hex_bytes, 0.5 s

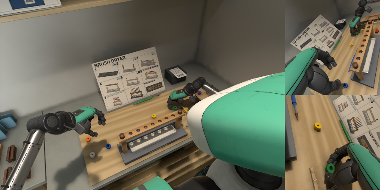R 160 736 706, 0 100 0, -94 0 33, 20, tips 15 29 125, 23 63 125, 7 64 126, -10 40 66, -21 39 59. L -194 513 398, 21 97 10, -32 17 -93, 34, tips 14 -22 124, 24 -71 125, 7 -71 125, -10 -40 65, -22 -39 60. Base. Camera 763, -3 66 75, 100 5 0

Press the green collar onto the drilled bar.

8517F553F7EC8C98BBF8980B8977DB8027F17ED8037AE7E78008007DA8097FF7D8800800800800800800A67800800800800800800800800800800800800800800800800800800
